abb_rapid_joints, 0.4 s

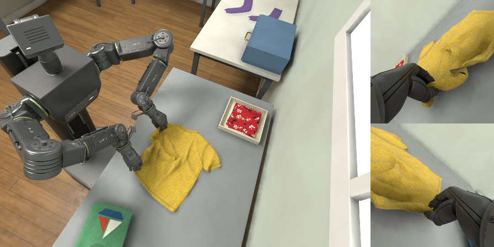R joints 117 17 -129 122 60 -71 127, 469 -60 854, 2 -1 -100, 96 -27 2, 1, tips 14 35 103, 18 48 105, 3 48 105, -10 44 102, -24 45 92. L joints 110 46 -125 136 45 -74 109, 443 157 853, 3 1 -100, -99 -15 -3, 3, tips 13 -35 102, 17 -50 104, 4 -51 104, -11 -47 102, -23 -48 92. Torso joints 625. Base. Camera 766 -309 1797, -20 50 -84, 86 51 10
T_ROB_R: MoveAbsJ [116.6,17.4,-128.7,121.7,60.2,-70.9,127.3], vmax, fine, tool0;
T_ROB_R: g_MoveTo 0.6;
T_ROB_R: Set_thumb [14.3,34.8,102.7];
T_ROB_R: Set_index [18.4,48.1,105.2];
T_ROB_R: Set_middle [2.8,48.0,104.6];
T_ROB_R: Set_ring [-10.2,43.8,102.3];
T_ROB_R: Set_little [-23.6,44.6,91.8];
T_ROB_L: MoveAbsJ [110.2,46.4,-125.4,135.9,44.6,-74.3,108.9], vmax, fine, tool0;
T_ROB_L: g_MoveTo 2.8;
T_ROB_L: Set_thumb [13.5,-35.3,102.1];
T_ROB_L: Set_index [17.0,-50.4,104.4];
T_ROB_L: Set_middle [3.8,-51.0,104.1];
T_ROB_L: Set_ring [-11.0,-47.2,101.9];
T_ROB_L: Set_little [-22.6,-48.0,91.8];
Set_torso [625.1];
Set_base [0.0,0.0,0.0];

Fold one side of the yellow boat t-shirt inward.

T_ROB_R: MoveAbsJ [119.6,23.5,-131.0,129.4,55.4,-68.5,124.6], vmax, fine, tool0;
T_ROB_R: g_MoveTo 0.3;
T_ROB_R: Set_thumb [14.1,44.8,98.7];
T_ROB_R: Set_index [17.6,40.3,102.2];
T_ROB_R: Set_middle [3.3,45.7,103.4];
T_ROB_R: Set_ring [-10.1,44.4,102.2];
T_ROB_R: Set_little [-23.5,44.5,91.8];
T_ROB_L: MoveAbsJ [112.7,52.4,-127.3,138.1,43.2,-71.1,102.9], vmax, fine, tool0;
T_ROB_L: g_MoveTo 0.0;
T_ROB_L: Set_thumb [14.5,-41.9,99.0];
T_ROB_L: Set_index [16.8,-44.5,102.5];
T_ROB_L: Set_middle [3.9,-48.5,103.2];
T_ROB_L: Set_ring [-10.9,-47.5,101.7];
Set_torso [626.3];
Set_base [0.1,0.0,0.0];
